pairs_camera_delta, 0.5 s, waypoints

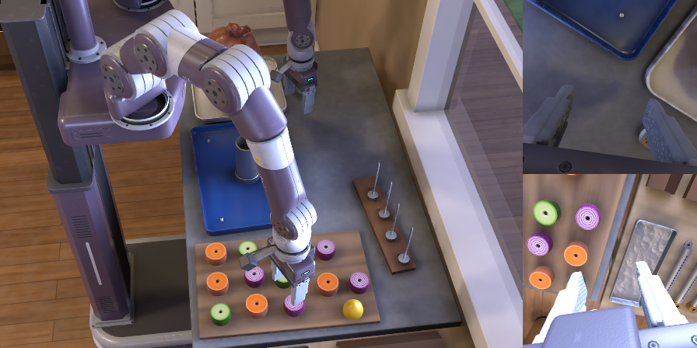R 54 222 1396, -1 66 75, 54 64 -55, 56. L 99 -201 1890, 0 66 75, -52 -65 56, 76. Base. Camera 2195, 0 -65 -76

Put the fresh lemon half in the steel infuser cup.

R: position x=+125 y=+30 z=+93 rotation rx=+0.3 ry=-7.7 rz=-10.5 | L: position x=+28 y=-68 z=+113 rotation rx=+0.6 ry=-0.4 rz=-0.5 | base forward=+0 left=+0 turn_left=+0.0
